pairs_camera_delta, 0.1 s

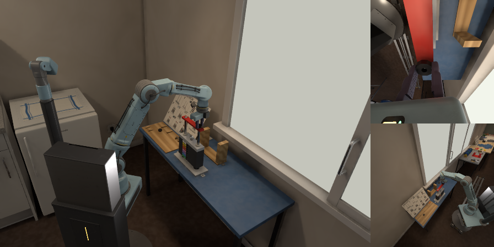R 92 4 1543, -3 86 50, 71 -33 62, 29. Base. Camera 1108, 3 -86 -50

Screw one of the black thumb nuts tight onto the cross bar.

position x=+1 y=+0 z=+0 rotation rx=-0.1 ry=+1.7 rz=+1.0 grip=-29 | base forward=+0 left=+0 turn_left=+0.0
